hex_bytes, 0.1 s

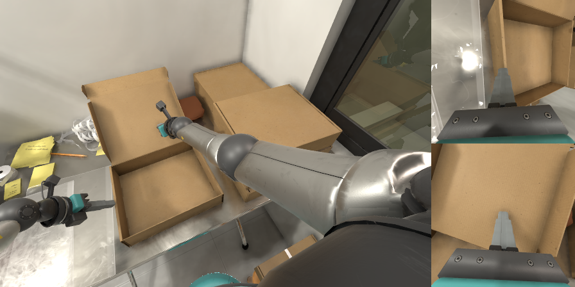R -221 538 540, -54 57 62, 76 1 65, 0. L -336 582 233, 31 84 44, 78 -49 38, 0. Camera 670, 0 77 64, 100 0 0

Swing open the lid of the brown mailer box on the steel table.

800800800800800800FFC800800800800800800FFF
